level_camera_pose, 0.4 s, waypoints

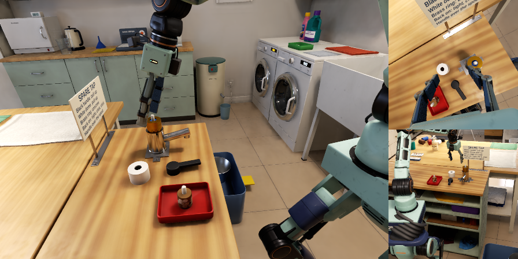R -137 245 525, -32 95 -1, 14 6 99, 86. Base. Camera 1206, -2 50 86, 100 4 0
R466561381468595499514506599086 B500500500

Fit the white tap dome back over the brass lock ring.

R467566371450586491489504599086
